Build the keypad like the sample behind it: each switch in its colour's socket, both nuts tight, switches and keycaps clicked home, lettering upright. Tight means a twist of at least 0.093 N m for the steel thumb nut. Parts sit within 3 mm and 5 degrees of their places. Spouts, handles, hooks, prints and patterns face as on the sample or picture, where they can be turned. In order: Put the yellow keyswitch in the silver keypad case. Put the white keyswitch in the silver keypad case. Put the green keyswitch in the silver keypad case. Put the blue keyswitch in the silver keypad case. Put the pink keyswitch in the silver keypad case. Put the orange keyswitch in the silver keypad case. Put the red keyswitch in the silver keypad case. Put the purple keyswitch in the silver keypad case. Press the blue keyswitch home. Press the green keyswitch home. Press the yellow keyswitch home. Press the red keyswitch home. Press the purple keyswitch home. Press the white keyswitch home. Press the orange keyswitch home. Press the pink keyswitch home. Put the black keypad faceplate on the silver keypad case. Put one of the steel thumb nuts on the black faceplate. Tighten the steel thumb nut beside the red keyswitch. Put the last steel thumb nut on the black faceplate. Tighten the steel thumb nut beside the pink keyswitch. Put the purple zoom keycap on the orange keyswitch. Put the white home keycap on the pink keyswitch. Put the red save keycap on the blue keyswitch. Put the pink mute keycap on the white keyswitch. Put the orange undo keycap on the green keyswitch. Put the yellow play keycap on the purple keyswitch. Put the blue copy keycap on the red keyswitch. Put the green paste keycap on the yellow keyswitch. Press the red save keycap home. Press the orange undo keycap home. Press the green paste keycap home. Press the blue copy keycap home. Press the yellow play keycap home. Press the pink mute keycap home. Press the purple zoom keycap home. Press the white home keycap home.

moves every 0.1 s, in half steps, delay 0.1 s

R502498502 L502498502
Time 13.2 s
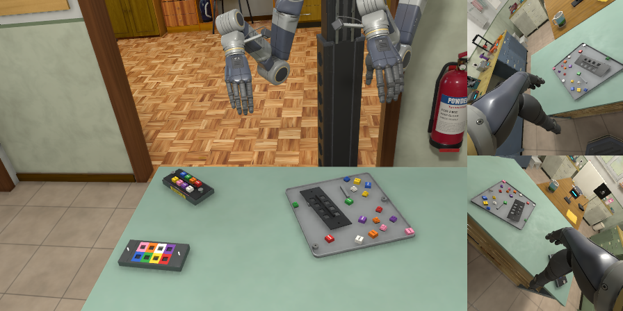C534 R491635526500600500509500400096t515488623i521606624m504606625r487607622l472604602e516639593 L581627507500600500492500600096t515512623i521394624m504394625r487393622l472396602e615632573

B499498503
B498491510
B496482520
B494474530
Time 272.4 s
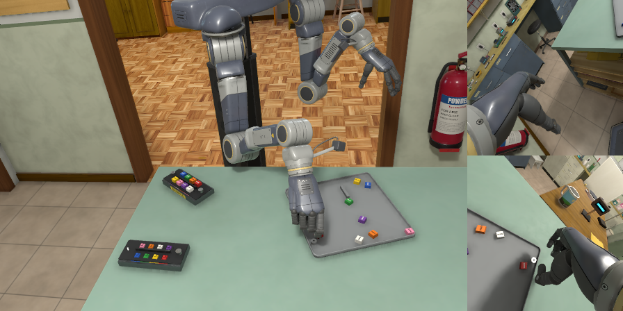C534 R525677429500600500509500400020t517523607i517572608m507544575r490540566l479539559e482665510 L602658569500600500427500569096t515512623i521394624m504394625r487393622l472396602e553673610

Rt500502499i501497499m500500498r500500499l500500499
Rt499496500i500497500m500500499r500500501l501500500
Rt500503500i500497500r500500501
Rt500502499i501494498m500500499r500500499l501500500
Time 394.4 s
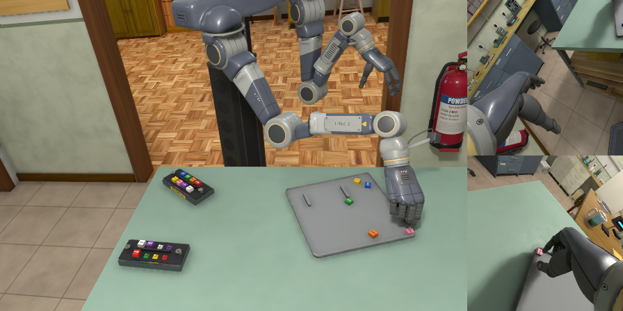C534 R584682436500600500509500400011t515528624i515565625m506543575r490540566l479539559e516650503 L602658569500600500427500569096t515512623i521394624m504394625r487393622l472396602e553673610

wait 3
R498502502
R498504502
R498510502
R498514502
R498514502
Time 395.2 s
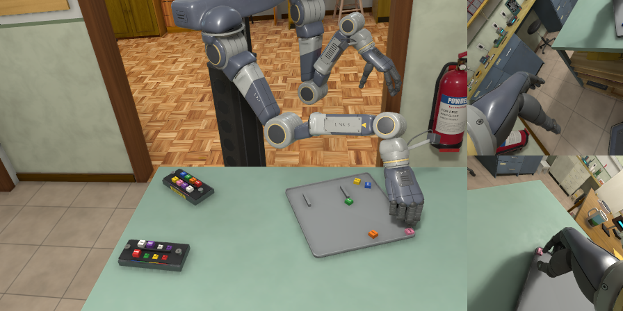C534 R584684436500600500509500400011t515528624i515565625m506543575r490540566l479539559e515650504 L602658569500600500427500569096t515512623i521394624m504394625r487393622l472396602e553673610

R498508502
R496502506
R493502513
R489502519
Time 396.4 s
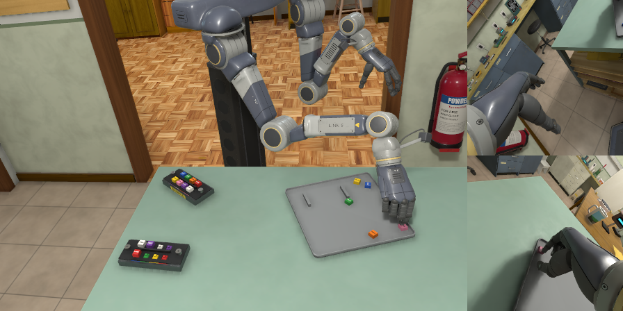C534 R581685442500600500509500400011t515528624i515566626m506543575r490540566l479539559e512654506 L602658569500600500427500569096t515512623i521394624m504394625r487393622l472396602e553673610

R498484502
R500490502
hold
hold
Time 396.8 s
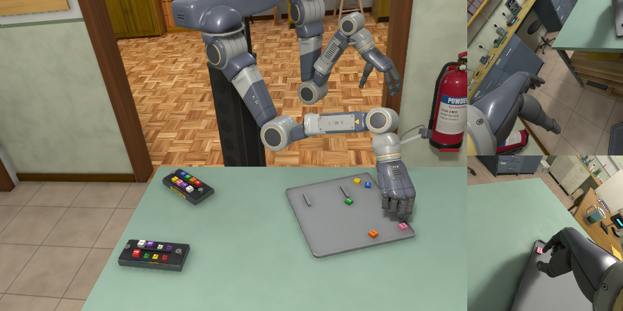C534 R581682441500600500509500400011t515528624i515565625m506543575r490540566l479539559e513654506 L602658569500600500427500569096t515512623i521394624m504394625r487393622l472396602e553673610

hold
R498492500
R498484500
R500476494
R499474488
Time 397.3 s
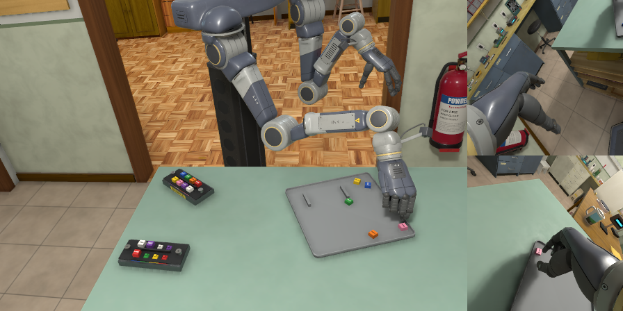C534 R581680441500600500509500400011t515528624i515565625m506543575r490540566l479539559e513653505 L602658569500600500427500569096t515512623i521394624m504394625r487393622l472396602e553673610

R501482482
R503490480
R501496484
R499498492
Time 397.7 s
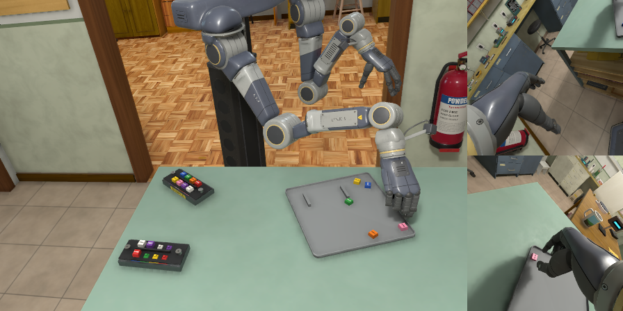C534 R582677437500600500509500400011t515528624i515565625m506543575r490540566l479539559e515650503 L602658569500600500427500569096t515512623i521394624m504394625r487393622l472396602e553673610

hold
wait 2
Rt500496501i499506502
Rt500484502i499517502
Rt500472501i499532500
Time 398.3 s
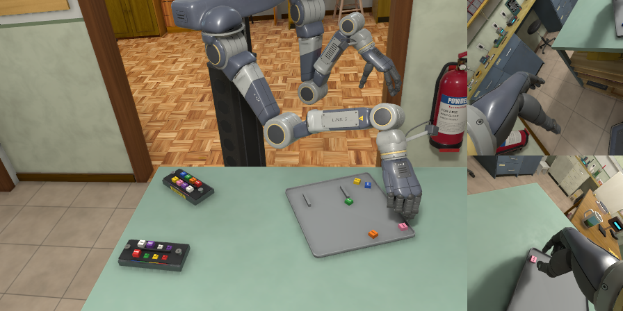C534 R582677436500600500509500400015t515526625i515569626m506543575r490540566l479539559e515650503 L602658569500600500427500569096t515512623i521394624m504394625r487393622l472396602e553673610

Rt500468499i499532498
Rt501477498i501523497
Rt500485497i501510497
Rt500493498
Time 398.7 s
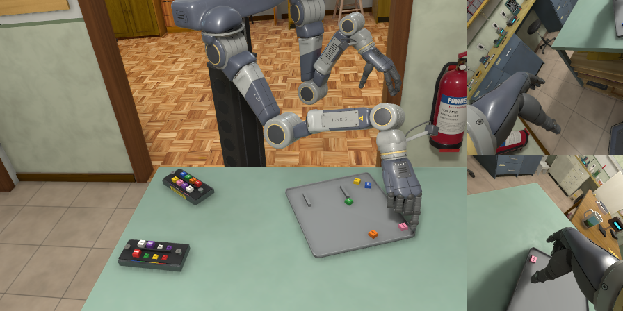C534 R582677436500600500509500400065t515493625i515603624m506543575r490540566l479539559e515650503 L602658569500600500427500569096t515512623i521394624m504394625r487393622l472396602e553673610

hold
Ri500501500
hold
hold
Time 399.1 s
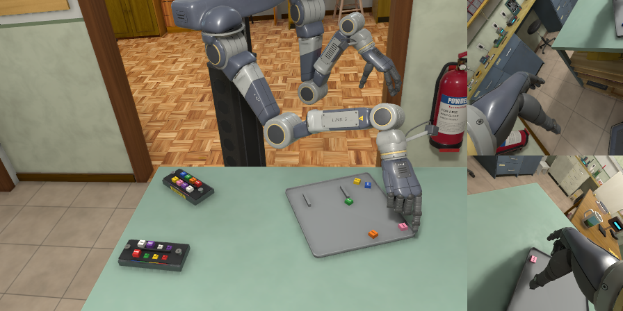C534 R582677436500600500509500400072t515488623i515606623m506543575r490540566l479539559e515650503 L602658569500600500427500569096t515512623i521394624m504394625r487393622l472396602e553673610

Rt500503501i500492502
R500498500t500511501i500488502
R500496500t500511501i500488501
R498494502500498500500t500512500i500488494
